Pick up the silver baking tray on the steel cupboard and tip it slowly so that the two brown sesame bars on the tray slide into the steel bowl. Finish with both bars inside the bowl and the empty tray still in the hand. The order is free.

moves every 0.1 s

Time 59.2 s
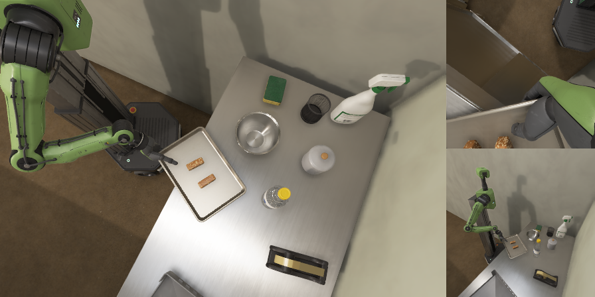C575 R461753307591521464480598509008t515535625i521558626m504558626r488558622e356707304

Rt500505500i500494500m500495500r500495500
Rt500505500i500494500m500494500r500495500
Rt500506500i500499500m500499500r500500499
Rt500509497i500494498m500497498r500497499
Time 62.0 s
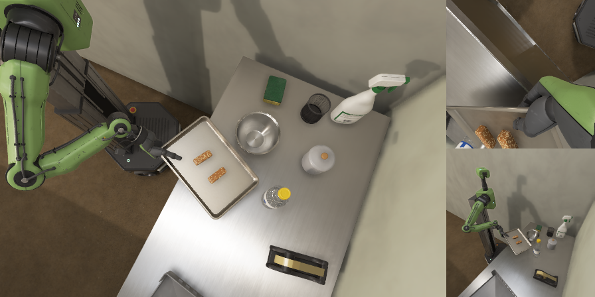C575 R469729306595510471488599493000t516541624i521554626m503552625r487551620e366694289

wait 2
R504496500499500498500
R505496500
R506495500499500497500
R505495500
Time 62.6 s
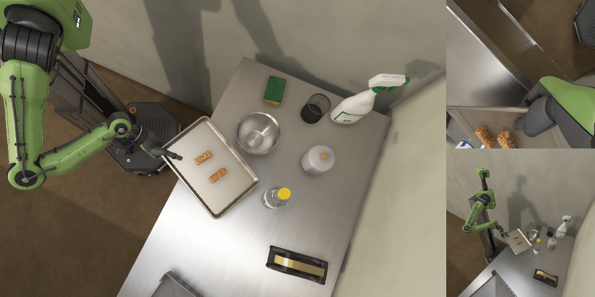C575 R469729306595509471488599493000t516541624i520554626m503552625r487551620e366695289

hold
hold
R505491502500501496500
R508485504500501495500t504540475r501499500e506506504
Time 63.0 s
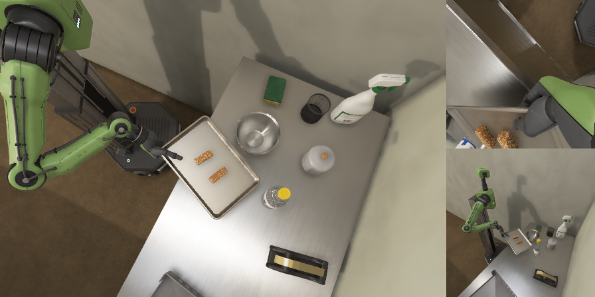C575 R470728306595508470490599493000t516541624i520554626m503552625r487551620e367695288

R513483508500499494500e505511513
R520483511500497492500e505517519
R524486515500495490500e507524522
R527487519499492490500e508527527
